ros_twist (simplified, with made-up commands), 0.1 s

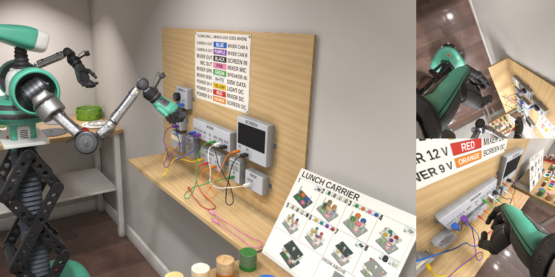R 543 -437 303, 44 28 -85, 38 -92 -10, 9, tips 17 30 107, 18 64 108, 7 44 74, -10 40 66, -21 39 59. L 407 254 407, 35 -91 -21, -10 -25 96, 20, tips 15 -29 124, 21 -64 125, 4 -65 125, -12 -65 122, -28 -67 109. Base. Camera -285 -2025 737, 51 82 -28, 85 -53 1

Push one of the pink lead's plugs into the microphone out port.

right_twist: {linear: {x: -0.150, y: 0.007, z: 0.013}, angular: {x: -0.06, y: -0.01, z: 0.66}}
right_gripper: {position: 0.009}
right_thumb: {thumb_x: 0.000, thumb_y: 0.000, thumb_z: 0.000}
right_index: {index_x: 0.000, index_y: 0.000, index_z: 0.000}
right_middle: {middle_x: 0.000, middle_y: 0.000, middle_z: 0.000}
right_ring: {ring_x: 0.000, ring_y: 0.000, ring_z: 0.000}
right_little: {little_x: 0.000, little_y: 0.000, little_z: 0.000}
left_twist: {linear: {x: 0.000, y: 0.000, z: 0.000}, angular: {x: 0.00, y: 0.00, z: 0.00}}
left_gripper: {position: 0.020}
left_thumb: {thumb_x: 0.000, thumb_y: 0.000, thumb_z: 0.000}
left_index: {index_x: 0.000, index_y: 0.000, index_z: 0.000}
left_middle: {middle_x: 0.000, middle_y: 0.000, middle_z: 0.000}
left_ring: {ring_x: 0.000, ring_y: 0.000, ring_z: 0.000}
left_little: {little_x: 0.000, little_y: 0.000, little_z: 0.000}
cmd_vel: {linear: {x: 0.000, y: 0.000}, angular: {z: 0.00}}
